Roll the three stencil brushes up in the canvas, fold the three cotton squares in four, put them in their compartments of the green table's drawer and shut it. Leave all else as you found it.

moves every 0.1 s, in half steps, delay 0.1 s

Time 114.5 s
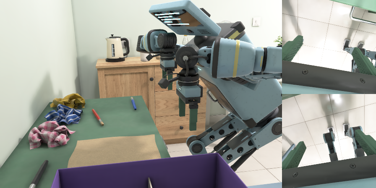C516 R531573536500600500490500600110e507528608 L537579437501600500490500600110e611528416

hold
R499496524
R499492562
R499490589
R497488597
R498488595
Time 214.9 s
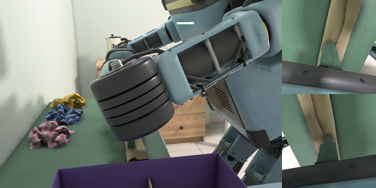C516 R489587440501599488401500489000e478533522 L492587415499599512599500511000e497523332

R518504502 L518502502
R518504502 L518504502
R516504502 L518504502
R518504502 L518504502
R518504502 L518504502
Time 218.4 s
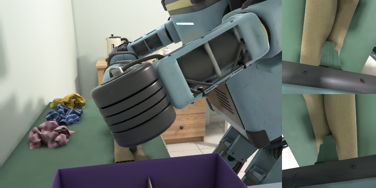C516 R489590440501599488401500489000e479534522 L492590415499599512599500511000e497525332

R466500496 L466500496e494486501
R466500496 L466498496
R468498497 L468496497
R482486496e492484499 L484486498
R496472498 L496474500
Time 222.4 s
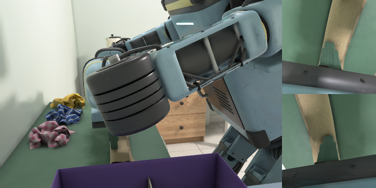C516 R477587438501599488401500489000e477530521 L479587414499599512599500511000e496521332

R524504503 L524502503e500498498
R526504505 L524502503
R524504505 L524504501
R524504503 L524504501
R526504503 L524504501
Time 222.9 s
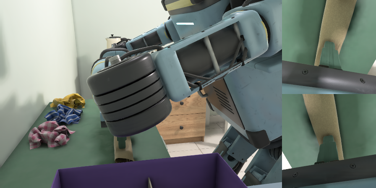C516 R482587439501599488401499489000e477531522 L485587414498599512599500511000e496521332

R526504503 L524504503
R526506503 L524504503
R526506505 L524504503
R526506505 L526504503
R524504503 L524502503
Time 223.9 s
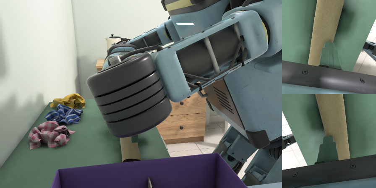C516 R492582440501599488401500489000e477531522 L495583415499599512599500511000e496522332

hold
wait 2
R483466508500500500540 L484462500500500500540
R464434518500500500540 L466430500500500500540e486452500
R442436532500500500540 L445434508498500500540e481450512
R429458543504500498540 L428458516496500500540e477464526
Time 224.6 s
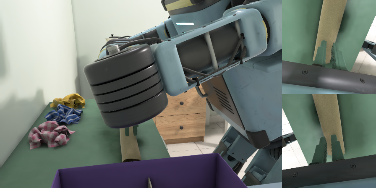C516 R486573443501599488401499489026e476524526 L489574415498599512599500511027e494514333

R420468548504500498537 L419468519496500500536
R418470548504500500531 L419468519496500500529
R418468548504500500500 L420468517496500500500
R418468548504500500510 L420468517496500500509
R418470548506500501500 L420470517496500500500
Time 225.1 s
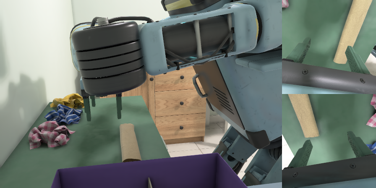C516 R465564456501600492401500488085e478515535 L468564420499600508599500511084e488508343

R419470546506500501508 L419470519496500500508
R421468546 L419470519496500502500
R420468548504502502508e499470508 L420470517494500501508
R420468548506502503500 L420468517
R421470546506500501507 L419468519496500500507
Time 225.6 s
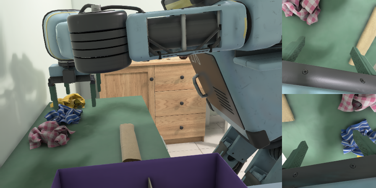C516 R445557467501600496401500489102e478510538 L448557425500600504599500511103e484503354

R419470546 L420470517496500500500e490470575
R425470544504500502500 L426472516496500502500
R455482527 L453482511
R485494508 L485496504498498502500
L498500498
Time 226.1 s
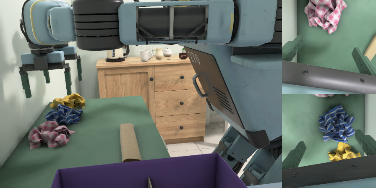C516 R426550478500600500401500489109e476504535 L429550430500600501599499511110e481497373

hold
hold
R500502500 B500498500
B500494500
B500489500
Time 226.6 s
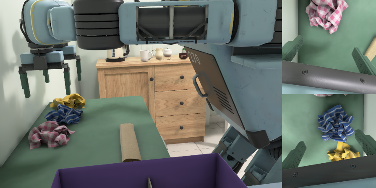C516 R425549479500600500401500489109e476504535 L429549430500600500599500512110e481497373

B500484500
B500480500
B500477500
B500473500
B500470500
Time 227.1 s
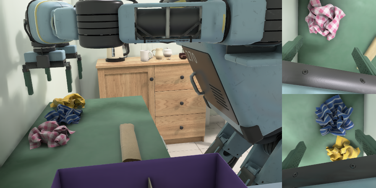C516 R424550489500600500401500489109e474504547 L427550440500600500599500512110e480497385

B500468500
B500466499
B500464499
B500463500
B500462500
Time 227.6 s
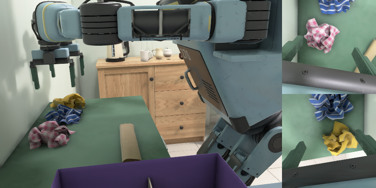C516 R423549505500600500401500489109e473504562 L426550456500600500599500511110e478497400

B500462500
B500463500
B500465500
B500466500
B500468500
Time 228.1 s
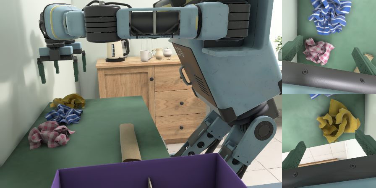C516 R420550528500600500401500489109e470504586 L423550479500600500599500511110e476497424

B500471500
B500474499
B500477499
B500481500
B500485500
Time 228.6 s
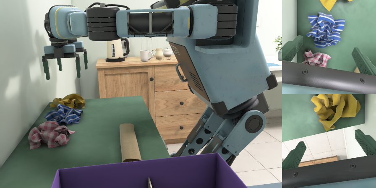C516 R419550542500600500401500489109e469504600 L422550494500600500599500511110e474497437

B500490500
B500495500
hold
hold
hold
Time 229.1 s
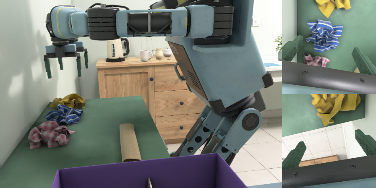C516 R418550546500600500401500489109e469504602 L421550497500600500599500511110e474497440

hold
hold
R502516500500486500493 L515518510500486500500
R504530502500470500500 L530536517500472500500
R504538502500464500493 L538546520500466500500
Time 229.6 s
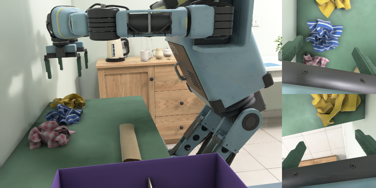C516 R419552546500600500402500482102e469506603 L423552498500600500598500518110e474500439

R502536502500464500500 L536544520500466500500
R504536502500466500493 L538544522500466500500
R504534502500466500500 L538544522500466500500
R506536503500464500493 L538544522500466498500
R504536502500464500500 L536544520500466498500e502520502
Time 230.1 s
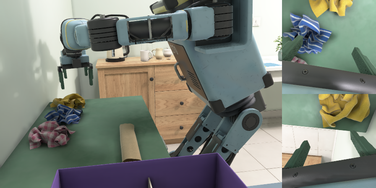C516 R419561547500600500411500453090e470509603 L433563503499600500589501546110e474506438

R502536502500466500493 L536544522500466500500
R504536502500466500500 L534540520500468500500
R504536502498466500493e504508504 L523524512502480500500
R504536502498466500500 L508508503
R504534502500466502493
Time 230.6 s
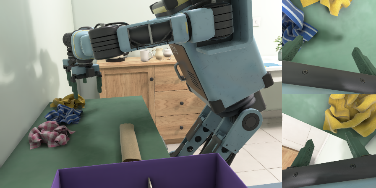C516 R421571547500600500432500427069e471513604 L442573508500600500573500569110e475511439

R504536502500464502500
R504536502500464500493
R504534502500468500500
R502522500500480500493
hold
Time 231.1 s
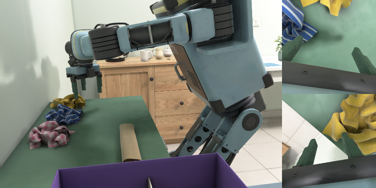C516 R422581548500600500461500408049e472517605 L441573508500600500573500569110e475511438

R500500500500500500493
hold
R500500500500500500493
hold
R500498500500500500493
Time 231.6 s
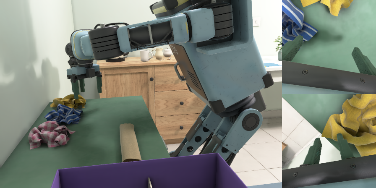C516 R422581548500600500462500408034e472517604 L441573508500600500573500569110e475511438

hold
R500500500500500500496
hold
hold
R500532504
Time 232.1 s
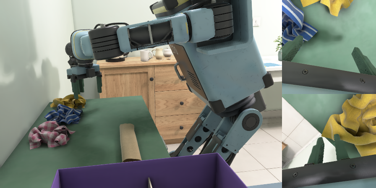C516 R422581548500600500462500408023e472517604 L441573508500600500573500569110e475511438

R499560510
R499552508
R498522502
R500510500 L500500500
R500508500
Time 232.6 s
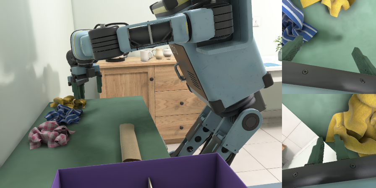C516 R421590549500600500462500408023e473521604 L441573508500600500573500569110e475511438

R500506500
hold
hold
R502506500500500500496
hold
hold
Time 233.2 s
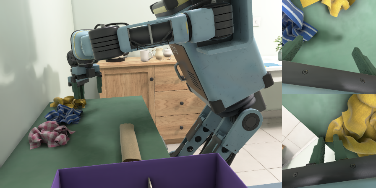C516 R421591549499600499462499408019e473522604 L441573508500600500573500569110e475511438

R502506502502502498494
hold
hold
R502506502502500498496
hold
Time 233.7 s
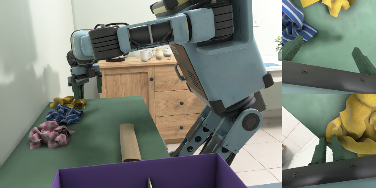C516 R421591549499600500461499408010e473522604 L441573508500600500573500569110e475511438

hold
R502506502500500498497
hold
hold
hold
R502506502502500500497
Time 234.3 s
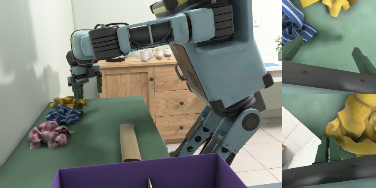C516 R421591549500600499461499408004e473522604 L441573508500600500573500569110e475511438

hold
hold
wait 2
R502506502500500498504
hold
hold
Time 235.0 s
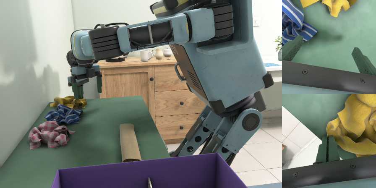C516 R421591549500600500462499408001e473522604 L441573508500600500573500569110e475511438

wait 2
R503492512
R505482525e508482521
R510480539500504500500
R515488552500508500500
R516496560500510500500
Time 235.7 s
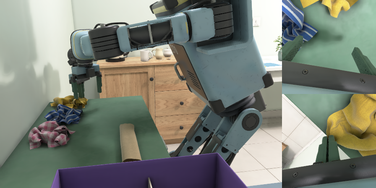C516 R422588553500600500461500408001e474519608 L441573508500600500573500569110e475511439

R514494560500510500500
R516494558500510500500
R516494560500512498500
R516494560500510498500
R516494560500510500500
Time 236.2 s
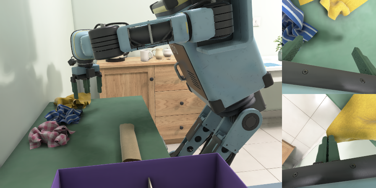C516 R427586570500600500452500412001e483517620 L441573508500600500573500569110e475511439

R516496558500510500500
R514496556500510500500
R508498535500506500500
hold
hold
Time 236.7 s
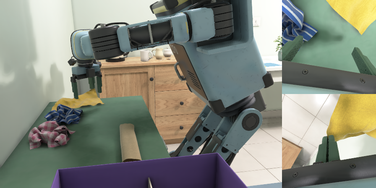C516 R431585584500600500445500417001e491515628 L441573508500600500573500569110e475511439

hold
hold
hold
hold
hold
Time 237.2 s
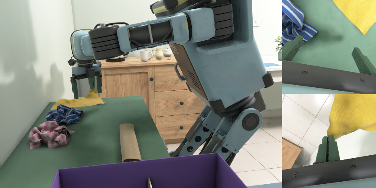C516 R430585584500600500445500417001e491515628 L441573508500600500573500569110e475511439

hold
hold
hold
L505506511500516500493
L508510523500530500500
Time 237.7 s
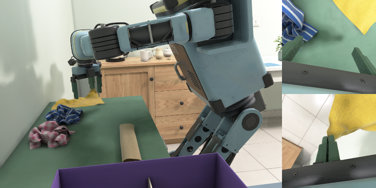C516 R430585584500600500445500417001e491515628 L441573508500600500573500569110e475511439

L511512527500536500493
L509512527500538500493
L511512527500538500500
L509510525500536500493
L509510525500536500500
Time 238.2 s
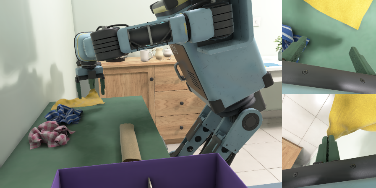C516 R430585584500600500445500417001e491515628 L444576515500600500591500542096e475513445

L509512527500536500493
L511512527500536500500
L511512525500536500493e501498524
Re500492502 L511512525500536500500
L509510525500536500493
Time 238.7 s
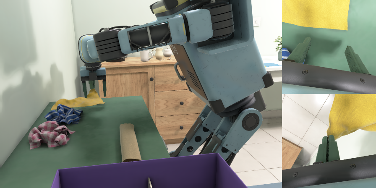C516 R430585584500600500445500417001e491515628 L447579522500600500600500508075e476514451

R500498500 L509510527500538500500
L509512525500538502493
L511512527500536502500
L509512525500536500493
L511512525500536500500
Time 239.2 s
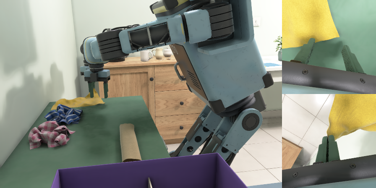C516 R430585584500600500445500417001e490514628 L449583529500600500596500474061e477515458

L510510523500534500493
L506506517500520500500
L501502506500506500493
hold
L500500498500500500493
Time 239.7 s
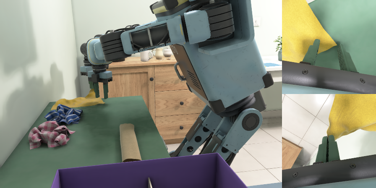C516 R430585584500600500445500417001e490514628 L451585534500600500588500452040e479516463

hold
L500500500500500500493
hold
L500502500
L500516500
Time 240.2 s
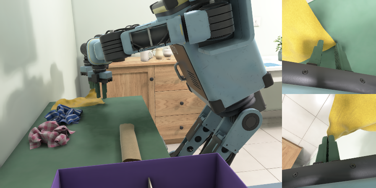C516 R430585584500600500445500417001e490514628 L451585534500600500588500452026e479516463

L502532498
L502530498
L500518498
L500510500
L500508500500500500497
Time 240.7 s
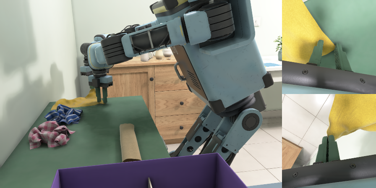C516 R430585584500600500445500417001e490514628 L452590534500600500588500452026e480520463

L500506500500500500496
L500504500500500500508
hold
hold
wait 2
L500504500500500500495
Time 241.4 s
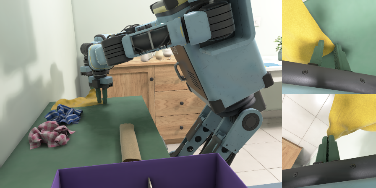C516 R431585584500600500445500417001e490514628 L452591534500600500588500452023e480520464

hold
hold
hold
L500504500500500500495
hold
hold
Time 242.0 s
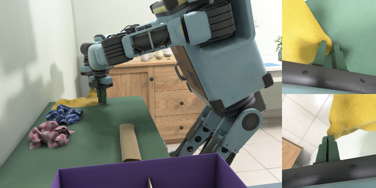C516 R431585584500600500445500417001e490514628 L452591534500600500588500452014e480520464

hold
L500504500500500500496
hold
L500504500500500500497
hold
L500504498500500500504
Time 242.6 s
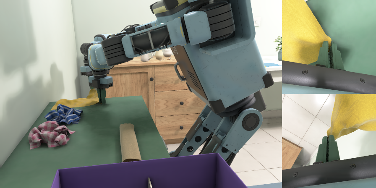C516 R431585584500600500445500417001e490514628 L452591534500600500588500452005e480520464

hold
L500504500500498498497
hold
L500504500500500500500
L500504498500500500506
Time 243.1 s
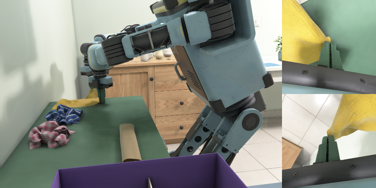C516 R431585584500600500445500417001e490514628 L452591534500600500588500452002e480520464

L500504498500500500500
L500504500500500500495e498494502
hold
hold
hold
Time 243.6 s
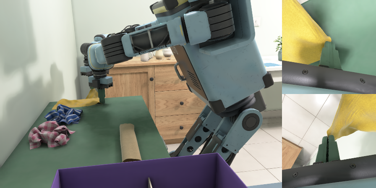C516 R431585584500600500445500417001e490514628 L452591534500600500588500452000e480519464

hold
hold
hold
hold
hold
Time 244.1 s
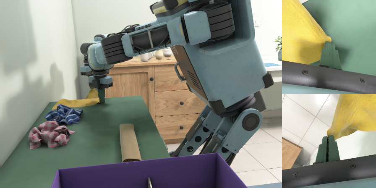C516 R430585584500600500445500417001e490514628 L452591534500600500588500452000e480519464

L500496498
L498488500500500500518
L494484503
L491484505
Le504504504
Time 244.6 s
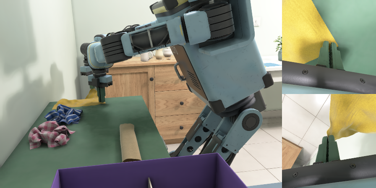C516 R430585584500600500445500417001e490514628 L451589534500600500588500452018e479518464

Le506518501
L500500500500500500518e506524501
L496496502e506518503
L494490503e503508506
L494490503e501502506
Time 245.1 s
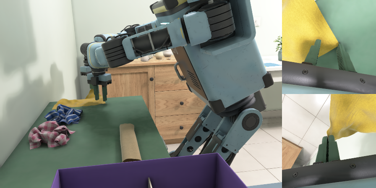C516 R430585584500600500445500417001e490514628 L450587535500600500588500452036e481522464

hold
hold
hold
R500500498 L500498498
R499500494 L500498496 B499498500
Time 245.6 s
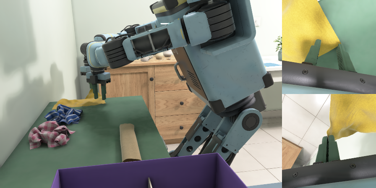C516 R430585584500600500445500417001e490514628 L449586535500600500588500452036e481522465

R499500490 L499500490 B499496500
R499500488 L497502488 B499493500
R498502484 L496502483 B498491500
R496502481 L496500479 B497490500
R496500477 L499498476 B497489500
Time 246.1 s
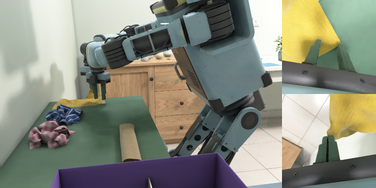C516 R430585583500600500445500417001e489515630 L449586535500600500588500452036e480522464

R497498474 L497498474 B497488500
R495500471 L495500471 B497486500
R495500471 L495502469 B496485500
R495500469 L495502469 B496485500
R497500468 L497500470 B496485500
